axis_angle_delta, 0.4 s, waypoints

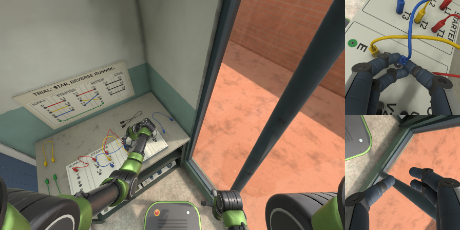R 194 -221 860, 43 -6 -90, 89 -16 43, 24, tips 0 -21 145, 12 20 147, -12 20 146. L 492 306 861, -43 45 -78, 59 79 13, 0, tips 0 9 145, 12 -11 146, -12 4 140. Base. Head 0 53. Camera 106 0 1715, 60 0 -80, 0 -100 0

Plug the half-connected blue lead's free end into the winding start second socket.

right position: 0.0 0.0 0.0; gripper: 2.4; thumb: 0.0 0.0 0.0; index: 0.0 0.0 0.0; middle: 0.0 0.0 0.0
left position: 0.0 -0.1 -1.1; rotation: -0.82 -0.41 0.41 0.5; thumb: 0.0 -2.4 -1.2; index: 0.0 3.4 -2.2; middle: 0.0 0.8 -0.6
base: 0.0 0.0 0.0
